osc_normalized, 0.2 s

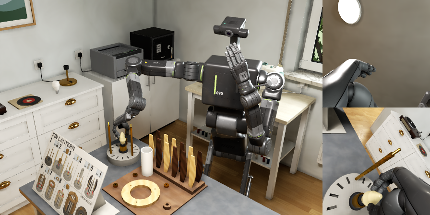R 361 -486 977, -7 6 -100, 15 -99 -7, 23, tips 15 28 124, 24 67 126, 6 66 125, -10 40 60, -21 40 54. L 220 38 1453, -58 -62 53, -65 -4 -76, 96, tips 15 12 123, 21 -106 124, 4 -106 125, -13 -107 122, -28 -104 102. Base. Camera 1669 294 1885, -83 -35 -44, -39 92 0

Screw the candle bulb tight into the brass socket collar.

[0.001, 0.000, -0.001, 0.002, 0.008, -0.669, 0.83, 0.000, 0.017, -0.005, -0.001, -0.011, -0.005, 0.000, 0.000, 0.000, 0.000, 0.005, -0.010, -0.002, 0.005, -0.008, 0.006, 0.003, -0.001, 0.000, 0.000, 0.000, -1.00, 0.000, 0.000, 0.000, 0.000, 0.000, 0.000, 0.000, 0.000, 0.000, 0.000, 0.000, 0.000, 0.000, 0.000, 0.000, 0.000, 0.000, 0.000]
